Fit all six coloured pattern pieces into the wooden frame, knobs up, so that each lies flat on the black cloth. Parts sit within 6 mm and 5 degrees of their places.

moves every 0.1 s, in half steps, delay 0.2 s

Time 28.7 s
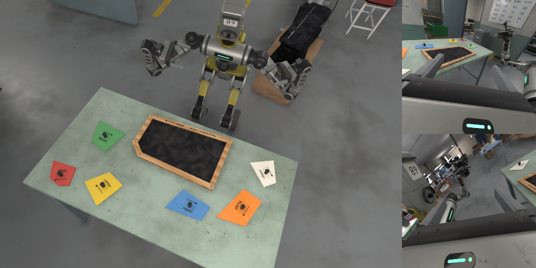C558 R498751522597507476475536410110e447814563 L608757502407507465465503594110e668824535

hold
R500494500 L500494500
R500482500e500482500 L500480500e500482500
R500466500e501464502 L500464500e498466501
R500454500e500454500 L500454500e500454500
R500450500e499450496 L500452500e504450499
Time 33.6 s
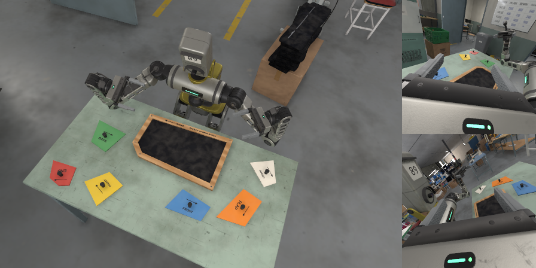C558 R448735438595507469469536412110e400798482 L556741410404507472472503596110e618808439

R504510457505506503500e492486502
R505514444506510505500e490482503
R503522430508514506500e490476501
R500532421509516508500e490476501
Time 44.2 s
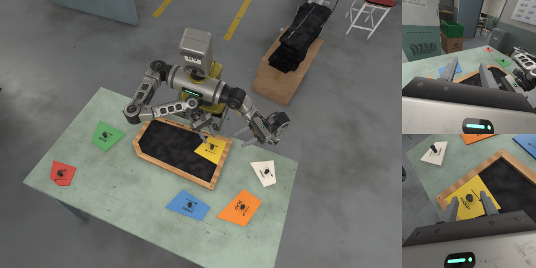C558 R529798425546567441421500438050e432771445 L558751391415519452451502587050e621806442

R402492449500536500500 L516552425511466487500
R398494457501536502500 L516554433513464486500
R397496461502536501500 L518556439513464488500
R396496465502536501500 L518556447514466490500
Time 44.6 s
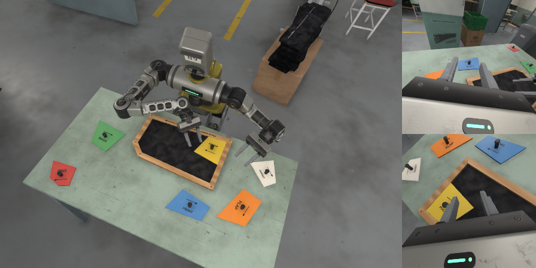C558 R508795414529567432408500461050e419769452 L561763374432533434431502573050e623803444

R394496472501536502500 L518558455514466492500
R394496479500536500500 L518558462516466491500
R392498485502536499500 L518558470516466491500
R391500492502536499500 L518560476516466491500
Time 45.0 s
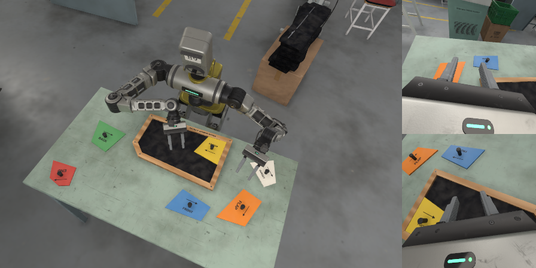C558 R484794407509568428401500487050e408769461 L565775363453545424415501553050e626799444

R393500497500536500500e460494549 L518562482517466493500
R393500504501536502500 L518562489517466495500e512470492
R392500508502536501500 L519562493516466497500
R394500514502536499500 L517564495516466499500
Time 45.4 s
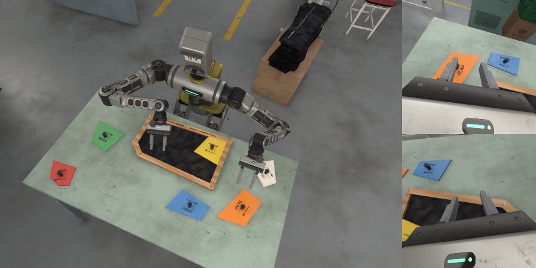C558 R461794406489569428401500515050e399769472 L569789358476557421404501529050e628793443

R396504522502538499500 L513566486515472500500
R398504527502538499500 L507568467510482499500
R399506531500536500500 L503560460506490498500
R400506537500536500500 L499540469
